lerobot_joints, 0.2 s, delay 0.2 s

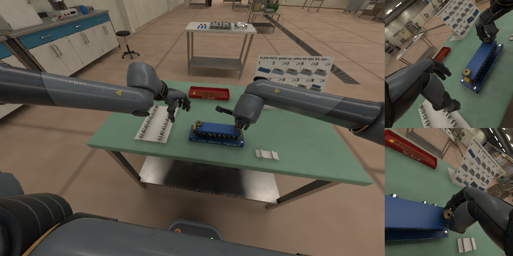R joints 74 64 -70 112 -129 86 -88, 546 -142 98, 3 -2 -100, 90 -43 3, 21, tips 13 28 123, 25 65 125, 6 65 125, -14 58 121. L joints 107 86 -110 137 65 -40 60, 517 123 175, 0 -4 -100, -89 45 -2, 70, tips 16 -3 123, 27 -90 125, 6 -90 124, -16 -90 121. Torso joints 639. Base. Camera 128 12 541, 65 9 -75, 14 -99 0
{"right_j1.pos": 73.5, "right_j2.pos": 64.0, "right_j3.pos": -70.3, "right_j4.pos": 112.1, "right_j5.pos": -128.9, "right_j6.pos": 86.1, "right_j7.pos": -88.4, "right_grip.pos": 22, "right_thumb_x.pos": 13.4, "right_thumb_y.pos": 27.7, "right_thumb_z.pos": 123.2, "right_index_x.pos": 25.2, "right_index_y.pos": 65.4, "right_index_z.pos": 125.2, "right_middle_x.pos": 5.6, "right_middle_y.pos": 65.4, "right_middle_z.pos": 124.8, "right_ring_x.pos": -13.6, "right_ring_y.pos": 58.5, "right_ring_z.pos": 121.0, "left_j1.pos": 106.9, "left_j2.pos": 86.4, "left_j3.pos": -109.6, "left_j4.pos": 136.8, "left_j5.pos": 64.8, "left_j6.pos": -39.8, "left_j7.pos": 59.5, "left_grip.pos": 73, "left_thumb_x.pos": 16.4, "left_thumb_y.pos": -3.3, "left_thumb_z.pos": 123.3, "left_index_x.pos": 27.5, "left_index_y.pos": -89.6, "left_index_z.pos": 124.8, "left_middle_x.pos": 5.6, "left_middle_y.pos": -89.6, "left_middle_z.pos": 124.4, "left_ring_x.pos": -16.4, "left_ring_y.pos": -89.7, "left_ring_z.pos": 120.8, "t1.pos": 638.7, "forward.pos": 0.0, "left.pos": 0.0, "turn_left.pos": 0.0}

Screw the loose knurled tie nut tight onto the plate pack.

{"right_j1.pos": 73.6, "right_j2.pos": 63.9, "right_j3.pos": -70.4, "right_j4.pos": 112.0, "right_j5.pos": -128.9, "right_j6.pos": 86.3, "right_j7.pos": -88.2, "right_grip.pos": 9, "right_thumb_x.pos": 14.8, "right_thumb_y.pos": 29.7, "right_thumb_z.pos": 122.7, "right_index_x.pos": 25.2, "right_index_y.pos": 64.1, "right_index_z.pos": 124.7, "right_middle_x.pos": 5.6, "right_middle_y.pos": 64.9, "right_middle_z.pos": 124.3, "right_ring_x.pos": -13.7, "right_ring_y.pos": 58.5, "right_ring_z.pos": 121.0, "left_j1.pos": 106.9, "left_j2.pos": 86.5, "left_j3.pos": -109.6, "left_j4.pos": 136.9, "left_j5.pos": 64.7, "left_j6.pos": -39.8, "left_j7.pos": 59.6, "left_grip.pos": 73, "left_thumb_x.pos": 16.5, "left_thumb_y.pos": -3.0, "left_thumb_z.pos": 123.3, "left_index_x.pos": 27.0, "left_index_y.pos": -89.8, "left_index_z.pos": 124.8, "left_middle_x.pos": 5.6, "left_middle_y.pos": -89.8, "left_middle_z.pos": 124.4, "left_ring_x.pos": -16.0, "left_ring_y.pos": -89.9, "left_ring_z.pos": 120.8, "t1.pos": 638.7, "forward.pos": 0.0, "left.pos": 0.0, "turn_left.pos": 0.0}
